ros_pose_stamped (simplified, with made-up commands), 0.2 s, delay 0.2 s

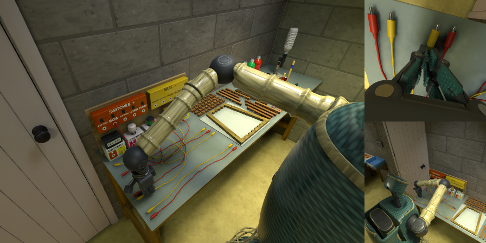R 531 318 30, 0 -9 -100, 100 2 0, 6. Camera 99 458 762, 63 -46 -63, -59 -81 1
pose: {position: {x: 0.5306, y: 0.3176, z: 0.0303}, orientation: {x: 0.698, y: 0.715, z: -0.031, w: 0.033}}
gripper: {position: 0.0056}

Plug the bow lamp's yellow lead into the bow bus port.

pose: {position: {x: 0.5474, y: 0.2660, z: 0.0928}, orientation: {x: 0.763, y: 0.644, z: -0.036, w: 0.028}}
gripper: {position: 0.0000}
